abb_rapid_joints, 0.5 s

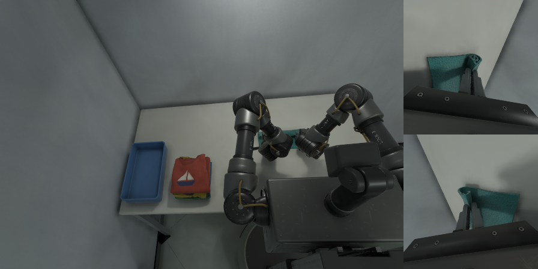R joints 102 -9 -136 122 -78 -54 141, 529 -84 29, 78 5 -63, -63 1 -78, 7. L joints 103 -7 -136 124 -76 -57 137, 527 89 32, 78 -8 -63, 63 -2 78, 4. Torso joints 633. Base. Camera -127 278 1074, 55 13 -83, 1 -99 -14
T_ROB_R: MoveAbsJ [102.3,-8.9,-136.2,121.7,-77.9,-54.3,140.8], vmax, fine, tool0;
T_ROB_R: g_MoveTo 6.6;
T_ROB_L: MoveAbsJ [102.6,-6.6,-135.9,123.5,-76.5,-56.7,137.0], vmax, fine, tool0;
T_ROB_L: g_MoveTo 3.8;
Set_torso [633.5];
Set_base [0.0,0.0,0.0];

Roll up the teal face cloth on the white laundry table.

T_ROB_R: MoveAbsJ [102.2,-9.6,-136.4,121.8,-78.8,-54.2,142.2], vmax, fine, tool0;
T_ROB_R: g_MoveTo 5.1;
T_ROB_L: MoveAbsJ [102.9,-5.7,-135.5,123.5,-74.9,-56.2,134.9], vmax, fine, tool0;
T_ROB_L: g_MoveTo 13.8;
